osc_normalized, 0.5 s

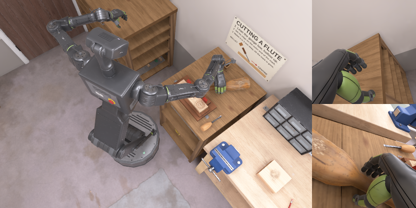R 496 -520 870, 8 -11 -99, -78 -62 0, 56, tips 15 11 125, 21 82 125, 4 82 125, -12 82 122, -27 85 109. L 484 271 1097, 21 -2 -98, -97 8 -21, 54, tips 15 -12 124, 21 -81 126, 4 -81 125, -13 -81 122, -28 -84 109. Base. Camera -385 -548 2278, 35 23 -91, 51 -86 -2

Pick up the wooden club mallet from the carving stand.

[0.000, 0.000, 0.000, 0.000, 0.000, 0.000, 0.15, 0.000, 0.046, 0.000, 0.000, -0.055, 0.000, 0.000, -0.055, 0.000, 0.001, -0.055, 0.000, 0.001, -0.066, 0.001, 0.000, 0.000, 0.000, 0.000, 0.000, 0.000, -0.12, 0.000, 0.000, 0.000, 0.000, 0.000, 0.000, 0.000, 0.000, 0.000, 0.000, 0.000, 0.000, 0.000, 0.000, 0.000, 0.000, 0.000, 0.000]
